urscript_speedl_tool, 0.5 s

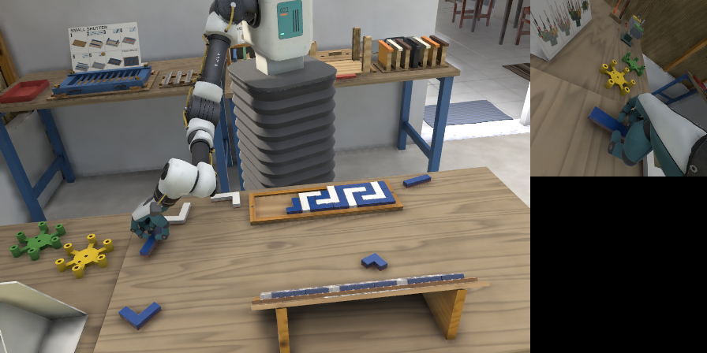R -353 694 858, 0 100 0, -98 0 22, 8, tips 18 30 107, 19 62 108, 7 43 69, -10 40 61, -21 39 55. Base. Camera 1536, -4 52 85, 100 8 0

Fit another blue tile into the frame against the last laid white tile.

speedl(in_tool([-0.001, -0.001, -0.045, 0.00, 0.00, 0.00]), a=5)
rq_move(255)
set_thumb([0.000, 0.000, 0.000])
set_index([0.000, 0.000, 0.000])
set_middle([0.000, 0.000, -0.007])
set_ring([0.000, 0.000, -0.003])
set_little([-0.001, 0.002, -0.004])
set_base([0.000, 0.000, 0.000])
